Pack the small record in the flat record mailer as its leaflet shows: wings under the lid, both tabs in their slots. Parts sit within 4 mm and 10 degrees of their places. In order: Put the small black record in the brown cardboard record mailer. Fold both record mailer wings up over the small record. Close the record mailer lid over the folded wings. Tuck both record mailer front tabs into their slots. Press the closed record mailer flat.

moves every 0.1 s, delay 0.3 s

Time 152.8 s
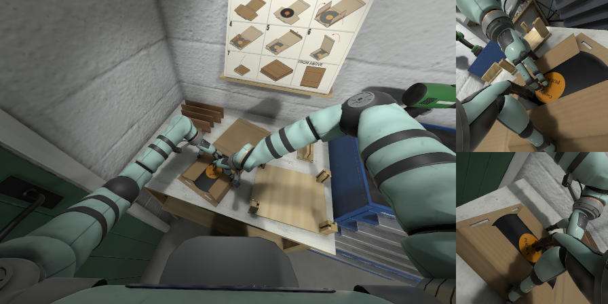C554 R492644327502600499416502555081t513489603i518588604m504589606e566550309 L476644346498600501402498519081t511514602i518412605m504411605e422601288 E501549

Lt509482505
R498501500502500503500 Lt509481505
R497501500503501505500
R498501501503500504500t500518504 Lt509481505
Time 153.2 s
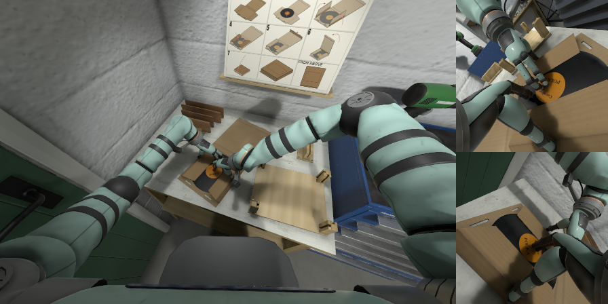C554 R492644327502600499416503555081t513489603i518588604m504589606e566550309 L476644346498600501402498519081t512513602i518412605m504411605e422601288 E501549

R499502501502500503500t501520505
Lt510480505
Rt501522505
L502500499
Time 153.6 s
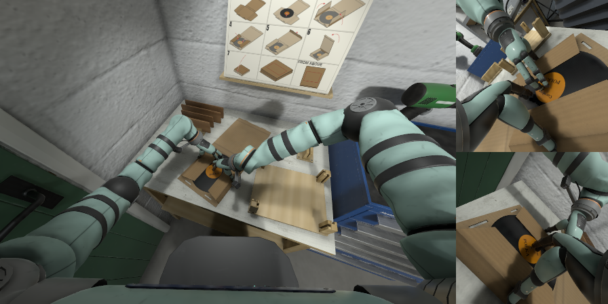C554 R491644327499600501417498555081t512486602i518588604m504589606e568553308 L476644346498600501402498519081t512512602i518412605m504411605e422601288 E501549

R502500498501500501500 L498499502499500497500
R505498496500500500500 L493498505499500495500t509480504
R508498494501500502500 L489497506499500495500
R510498492503500504500 L488498506499500495500t505486502
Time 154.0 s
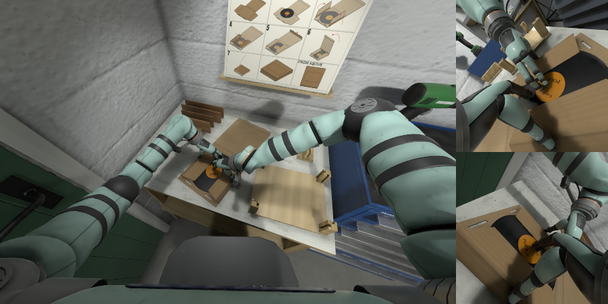C554 R492644327499600501417498556081t512487602i518588604m504589606e569554308 L476644347498600501402498520081t513511603i518412605m504411605e423601289 E501549

R512496491503500505500t502511502 L488497507499499495500t502492501
R512493491503499505500t502506501 L488493508499499495500t500498500
R509477493502499504500t502501500 L491477506499500496500t498503500
R504460496502500503500t501497499 L495460502499500497500t496506499
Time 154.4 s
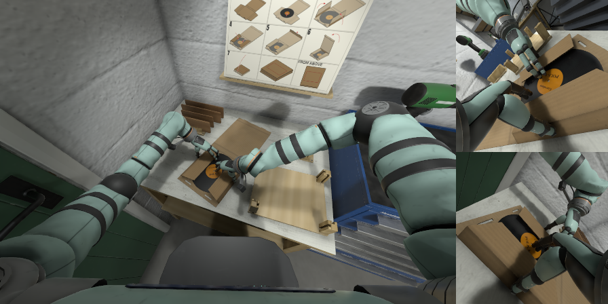C554 R496643324496600503417495556076t512501606i518588604m504589606e574555307 L471642350505600499402505520073t520497606i518412605m504411605e421599290 E501549

R501469497t500491498 L497469499t495510498
R500488497t499488498 L499488498t495511497
Rt499489498 Lt496509497
hold
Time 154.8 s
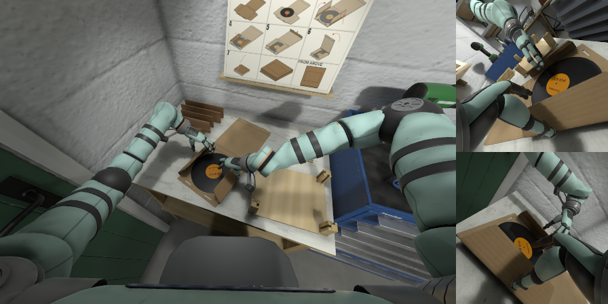C554 R498631322491599506417489555074t514502606i518588604m504589606e583551304 L468631352510599498403510520076t518500606i518412605m504411605e418595291 E501549

Rt500497499 Lt499503499
L500498499
hold
Rt500499500
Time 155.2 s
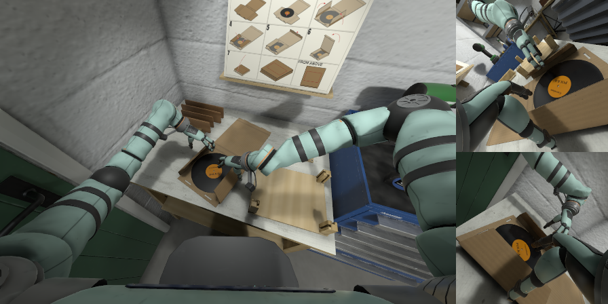C554 R499631322491599506417489555081t513491604i518588604m504589606e584549304 L468631352510599498403511520081t513509603i518412605m504411605e417594292 E501549

hold
hold
hold
hold
hold
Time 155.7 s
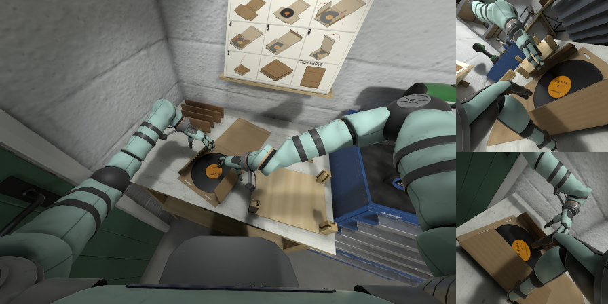C554 R499631322491599506417489555081t513489603i518588604m504589606e584549304 L468630352510599498403511520081t513511603i518412605m504411605e417594292 E501549

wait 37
L507506494e507507496
L513513490501500500500
L512514491
L509513493
L505511495
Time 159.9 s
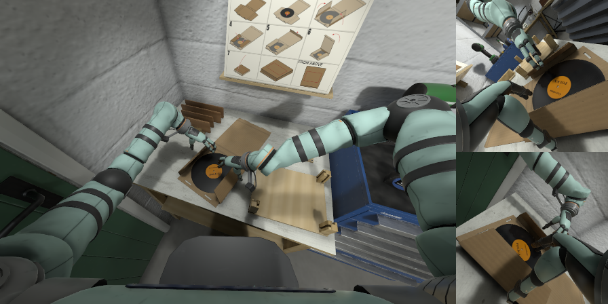C554 R499631322491599506417489555081t513489603i518588604m504589606e584549304 L470633350510599498403511520081t513511603i518412605m504411605e418596291 E501549

L502510497
L501509498
L500508498
R500499500 Lt501496502
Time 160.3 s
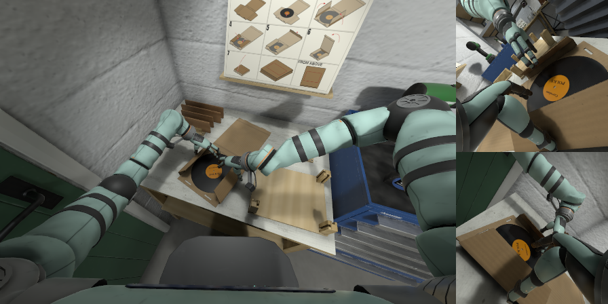C554 R499631322491599506417489555081t513489603i518588604m504589606e584549304 L473639348510599498403510520081t512512603i518412605m504411605e421600289 E501549

L500505499t502494502
Lt504492503
Lt505489504
Lt505488505
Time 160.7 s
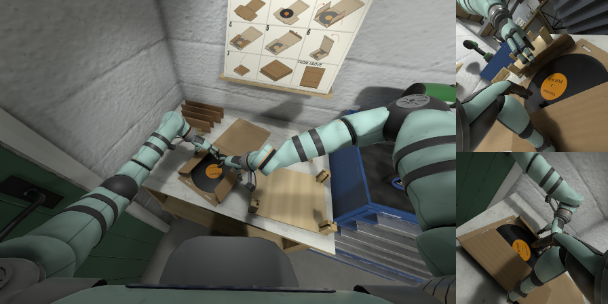C554 R498631322491599506417489555081t513489603i518588604m504589606e584549304 L473641349509600499402509520081t510517601i518412605m504411605e421600289 E501549

Lt505487505
Lt505487505
Lt505486505
Lt506486504
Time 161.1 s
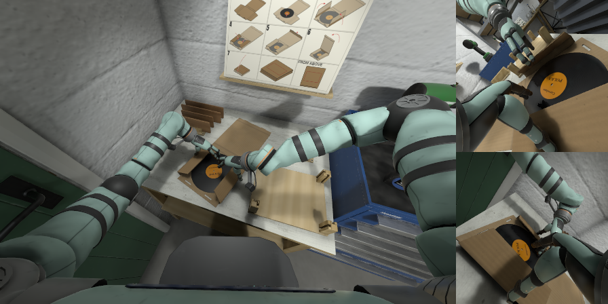C554 R499631322491599506417489555081t513489603i518588604m504589606e584549304 L473641348509600499402509520081t511516601i518412605m504411605e422600289 E501549

Lt506486504
Lt506486504
Lt505485504
L501503498499500497500t505485504
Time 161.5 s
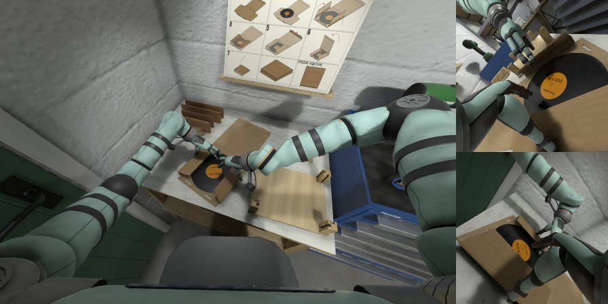C554 R499631322491599506417489555081t513489603i518588604m504589606e584549304 L473641349508600499402508520081t512513602i518412605m504411605e422600289 E501549

L500503498498500494500t505484504
L500503498498499491500
L500503498498499492500t505483504
Lt505482505
hold
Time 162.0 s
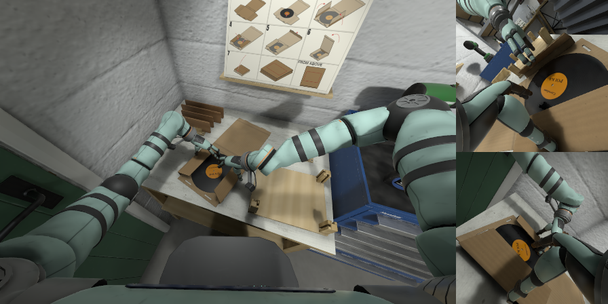C554 R499631322491599506417489555081t513489603i518588604m504589606e584549304 L473640349511599499403511521081t513513602i518412605m504411605e422600289 E501549

Lt506481505
hold
Lt505481505
Lt505481505
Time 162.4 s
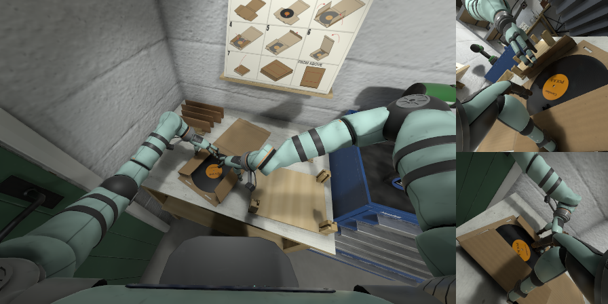C554 R499631322491599506417489555081t513489603i518588604m504589606e584549304 L473640349515599498403515520081t512513602i518412605m504411605e422600289 E501549

hold
hold
hold
L501495498498500495500t505481504
